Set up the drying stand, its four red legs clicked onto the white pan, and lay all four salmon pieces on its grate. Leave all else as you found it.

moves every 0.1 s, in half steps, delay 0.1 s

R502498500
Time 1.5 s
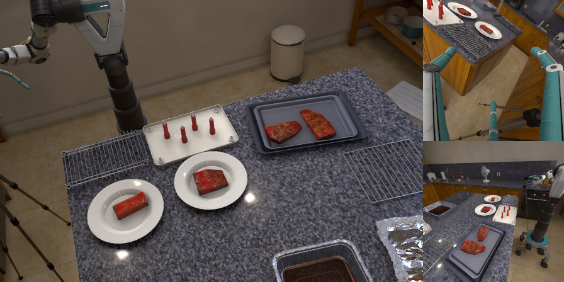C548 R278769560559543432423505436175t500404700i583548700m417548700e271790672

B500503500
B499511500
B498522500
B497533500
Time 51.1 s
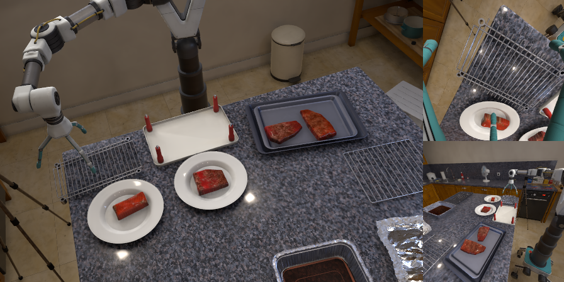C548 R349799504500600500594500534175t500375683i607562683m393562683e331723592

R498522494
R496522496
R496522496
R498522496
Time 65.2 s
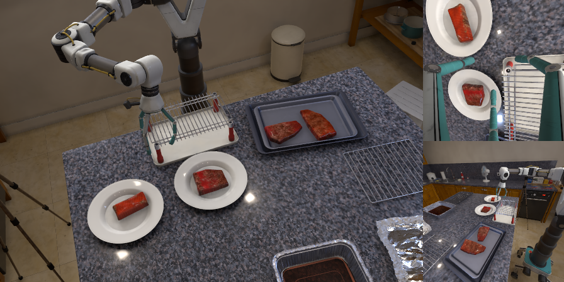C548 R428786502495596473521528594099t500446700i550529699m452528700e357718570

R489504451490456507500t500503500i497498500m503498500
R489504451490456507500t500507500i491495500m509495500
R489504451490456507500t500500499i499500500m500499500
R489502451490458507500t500497500i500501500m498501500
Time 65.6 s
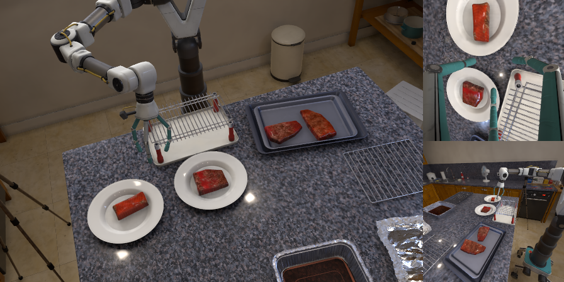C548 R426787494498595468498532595088t500450700i545526699m457525700e356718571

R489502453492460506500i502501500
R492502458492464506500
R494500468494470504500
R497500478494478502500
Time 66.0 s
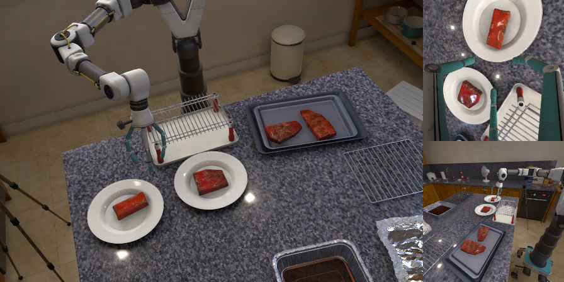C548 R424788484503593464472536589095t500446700i547527700m454527700e356720571

R499498488496488502500
R500498496
hold
hold
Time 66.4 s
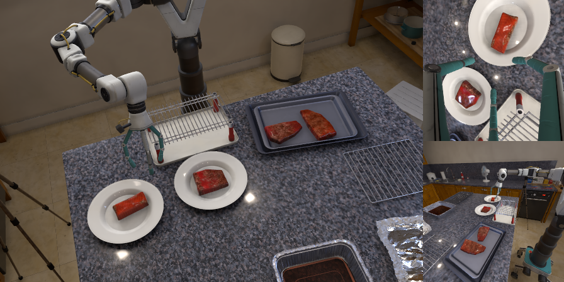C548 R424788482505593462467537587095t500446700i547527700m454527700e356720571

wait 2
B501499500
B505492500
B513479500
B521466500
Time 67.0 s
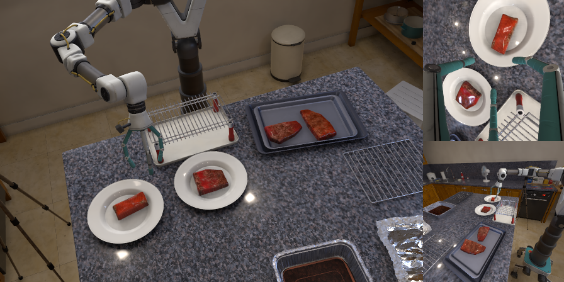C548 R423787481504592462467537587095t500446700i547527700m453527700e355720570

B525459500
B523460500
B518470500
B510485500
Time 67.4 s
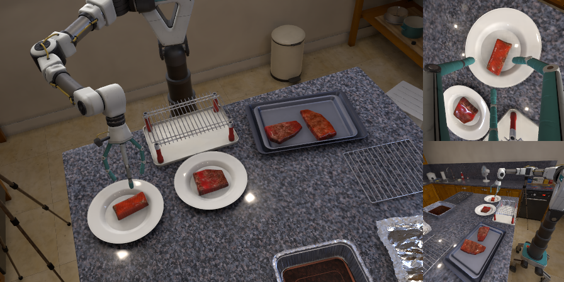C548 R406789468505593463467537587095t500446700i547527700m453527700e340720559

hold
hold
hold
hold
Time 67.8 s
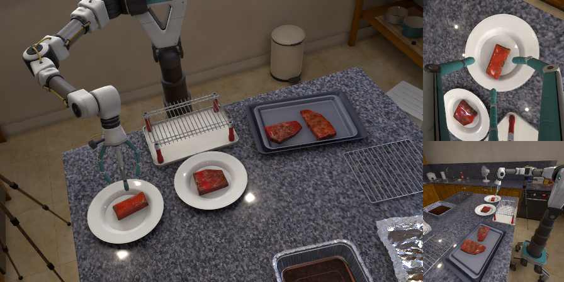C548 R406788467505592462467537587095t500446700i547527700m453527700e338720554

hold
hold
hold
hold
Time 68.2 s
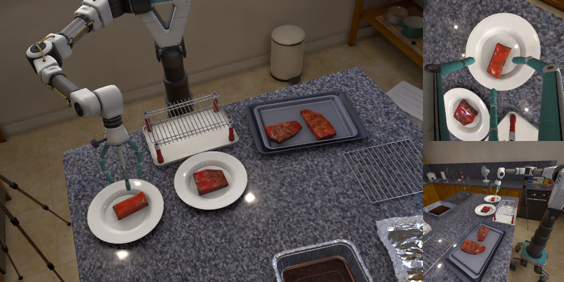C548 R406788467504593462467537587095t500446700i547527700m453527700e338720555

hold
hold
hold
hold
